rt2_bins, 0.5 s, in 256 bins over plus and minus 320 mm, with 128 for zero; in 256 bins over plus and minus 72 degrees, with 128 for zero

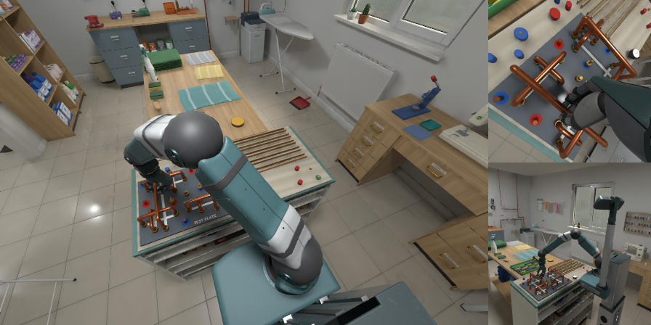R 497 353 129, -1 60 -80, -1 -80 -60, 9, tips 15 35 124, 23 59 125, 6 60 124. Base. Head -21 51. Camera 11 146 792, 58 -22 -78, -35 -94 0

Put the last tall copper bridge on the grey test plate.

0 128 128 127 128 128 128 255 128 127 129 128 129 128 128 128 128 128 128 128 128 128
